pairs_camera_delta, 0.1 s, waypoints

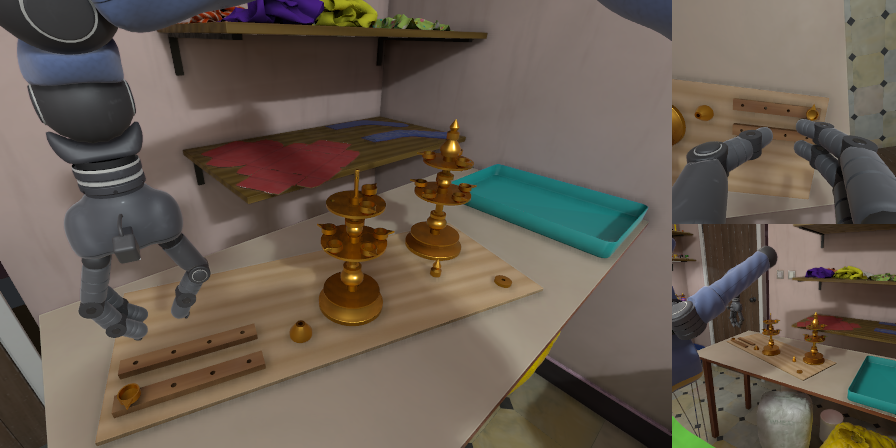R -235 115 439, -1 87 49, -90 21 -39, 28, tips 0 -26 177, 15 25 178, -15 25 178. Camera 478, 2 -87 -49

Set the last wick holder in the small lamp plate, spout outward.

position x=-49 y=+71 z=+7 rotation rx=+0.0 ry=+7.9 rz=+5.0 grip=-1 thumb thumb_x=+0 thumb_y=+1 thumb_z=+0 index index_x=+0 index_y=-1 index_z=+0 middle middle_x=+0 middle_y=+0 middle_z=+0
